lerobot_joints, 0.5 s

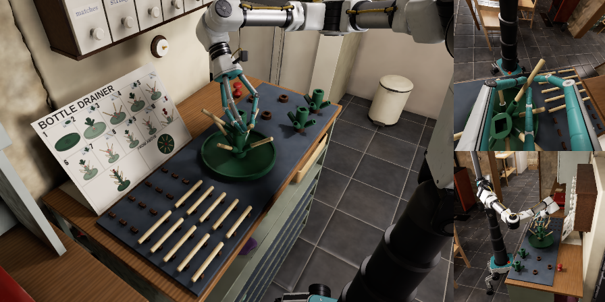R joints 56 55 -56 97 118 -99 14, 437 -202 206, -47 55 -69, 83 53 -15, 19, tips 0 -12 200, 15 9 200, -16 8 199. Torso joints 532. Camera 333 480 723, 17 -73 -66, -97 -23 0
{"j1.pos": 56.1, "j2.pos": 54.7, "j3.pos": -55.5, "j4.pos": 97.1, "j5.pos": 118.2, "j6.pos": -99.2, "j7.pos": 13.5, "grip.pos": 11, "thumb_x.pos": 0.0, "thumb_y.pos": -12.1, "thumb_z.pos": 200.5, "index_x.pos": 15.0, "index_y.pos": 9.3, "index_z.pos": 200.1, "middle_x.pos": -15.8, "middle_y.pos": 8.3, "middle_z.pos": 199.4, "t1.pos": 532.3}

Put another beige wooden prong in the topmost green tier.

{"j1.pos": 55.3, "j2.pos": 54.5, "j3.pos": -55.8, "j4.pos": 95.0, "j5.pos": 116.2, "j6.pos": -99.4, "j7.pos": 10.0, "grip.pos": 2, "thumb_x.pos": 0.0, "thumb_y.pos": -6.1, "thumb_z.pos": 198.7, "index_x.pos": 14.8, "index_y.pos": 6.4, "index_z.pos": 199.7, "middle_x.pos": -15.3, "middle_y.pos": 5.4, "middle_z.pos": 198.9, "t1.pos": 532.3}
